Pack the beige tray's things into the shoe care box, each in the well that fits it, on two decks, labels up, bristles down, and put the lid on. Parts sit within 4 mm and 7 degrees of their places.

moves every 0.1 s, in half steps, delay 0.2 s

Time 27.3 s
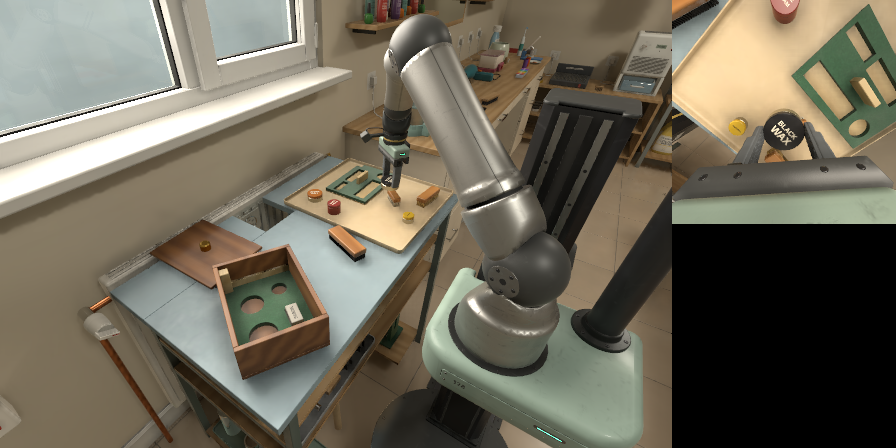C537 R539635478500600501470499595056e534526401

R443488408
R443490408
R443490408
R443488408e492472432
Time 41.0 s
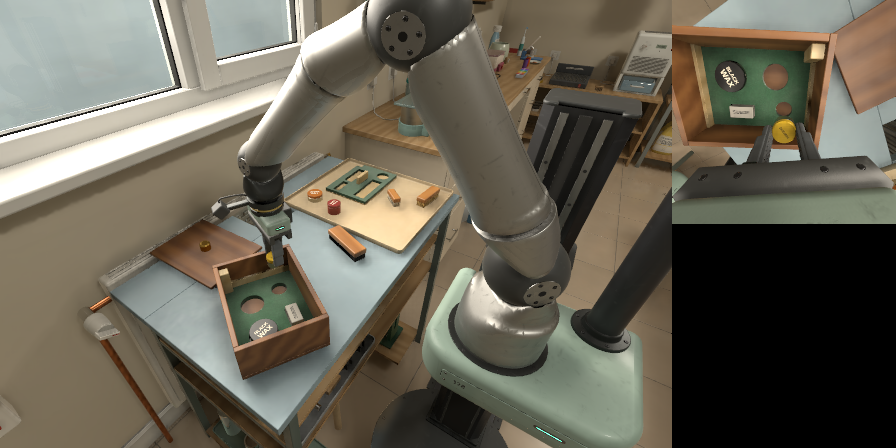C537 R467629389500600500446500584033e522512347

R500566500494500508500
R501568499496500507500
R500554497
R500538500
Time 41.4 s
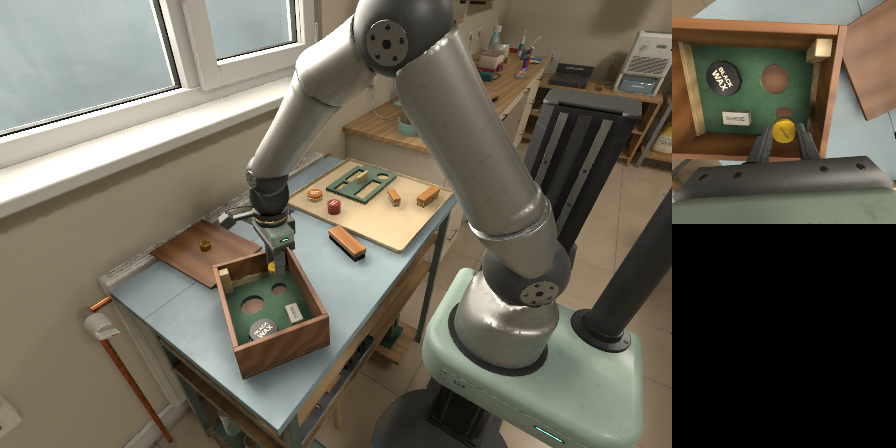C537 R467642389494600496446500584033e516516353

R501522501
R501512501
R504506501
R504508501
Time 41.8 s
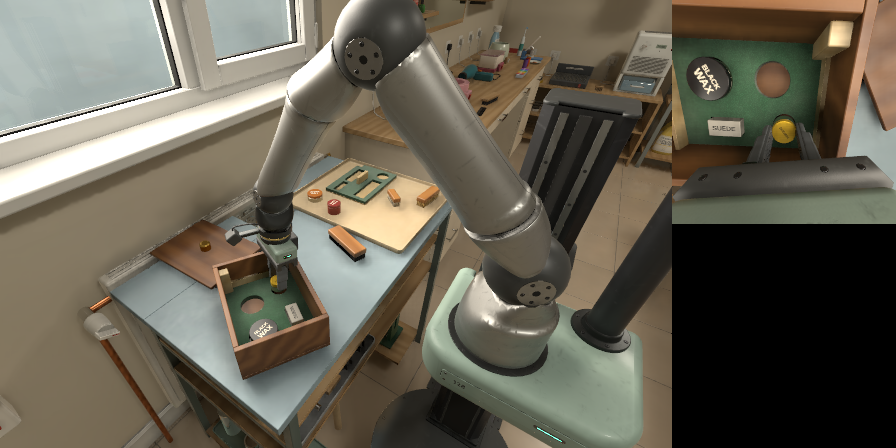C537 R468648389494600496446500584033e513518355

R500514500504500493500
R497518500509500489500
R499512499507500490500
R500504500
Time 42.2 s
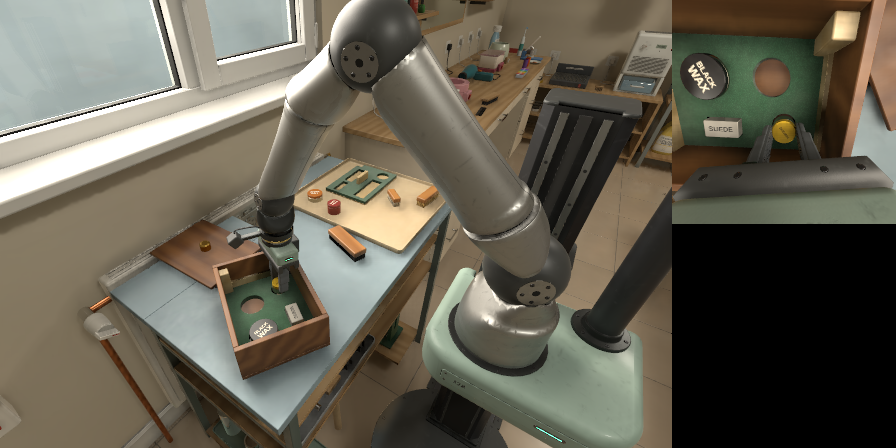C537 R468651390497600498446500584033e510521353

hold
hold
R500500500500500500510
R500500500500500500507
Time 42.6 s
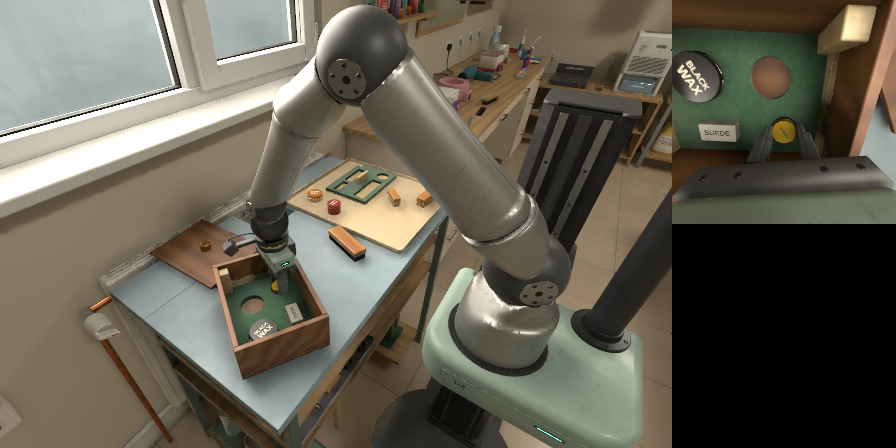C537 R468652390500600500446500584033e509522352

hold
hold
hold
hold
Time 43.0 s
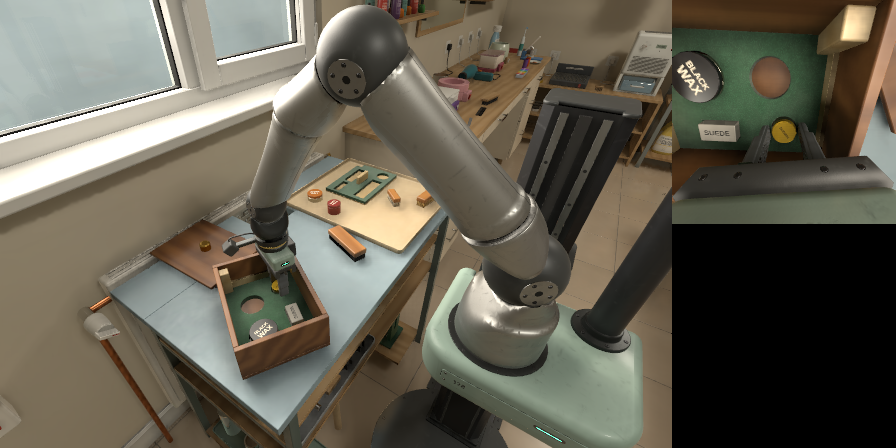C537 R468652390500600500446500584040e509522352

R499478499
R500450500
R501422501
R501408507
R505416537
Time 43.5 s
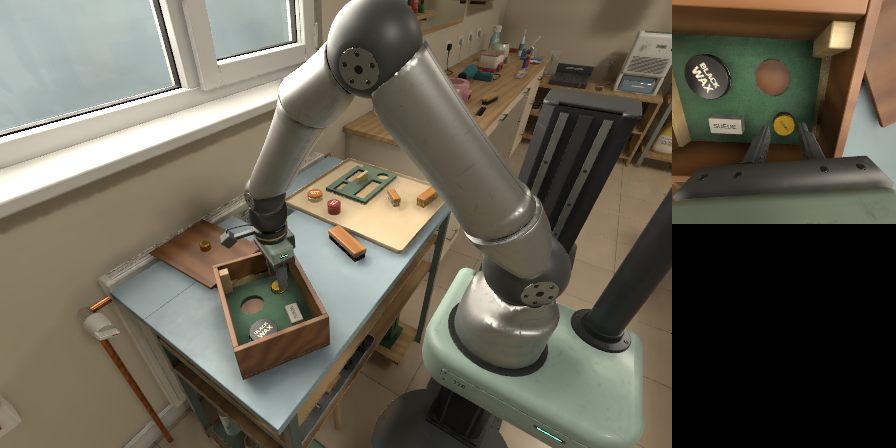C537 R468639390500600500446500584040e515517349

R511438571500500500529
R514470596
R516494605e480518545
R515506609
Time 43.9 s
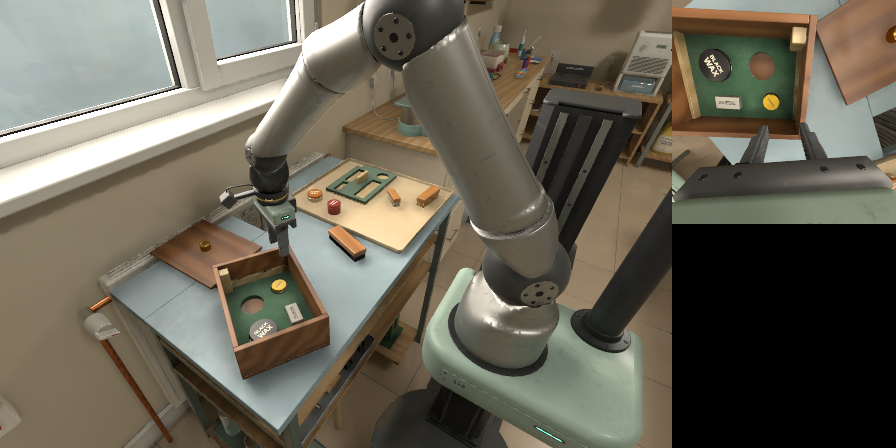C537 R470627403500600500446500584069e521513354

R515510606
R516512608
R515512606
R515512609
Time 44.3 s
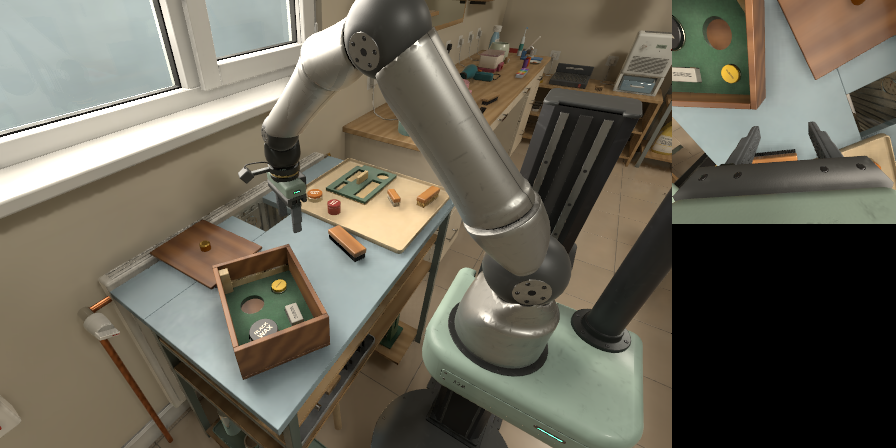C537 R473629427500600500446500584069e515519366

R514512608
R515512606
R516512608
R516512608
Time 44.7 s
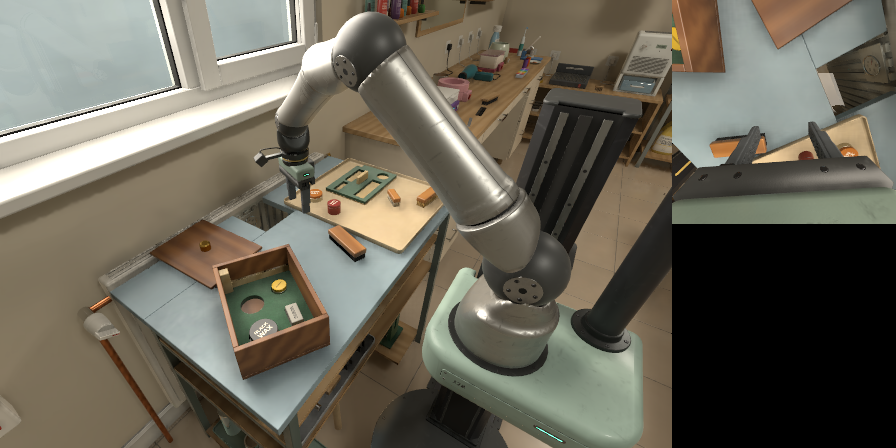C537 R477632451500600500446500584069e513528382

R516514608
R515516606
R515520606e504576572
R515530598
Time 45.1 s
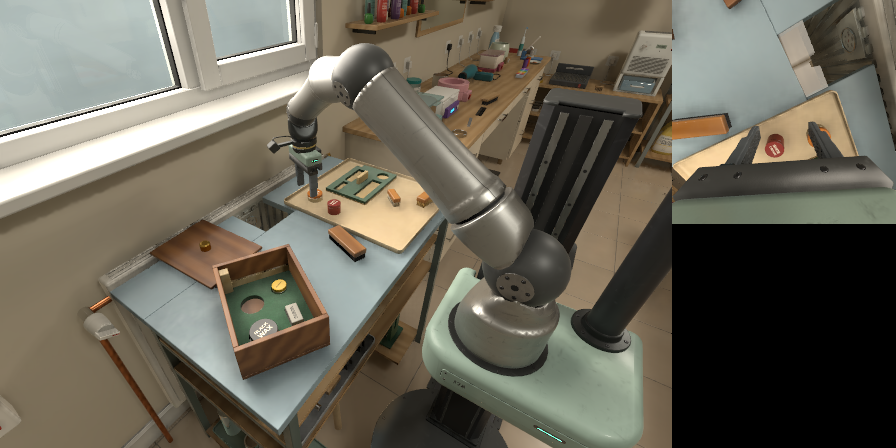C537 R480635475500600500446500584069e513541399

R512540584
R508542551
R501538518
R499522501
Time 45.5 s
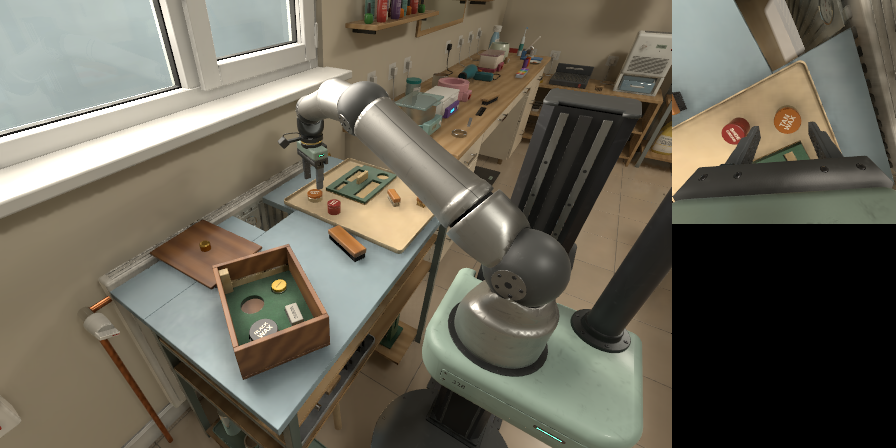C537 R483643493500600500446500584069e515558412

hold
hold
hold
hold
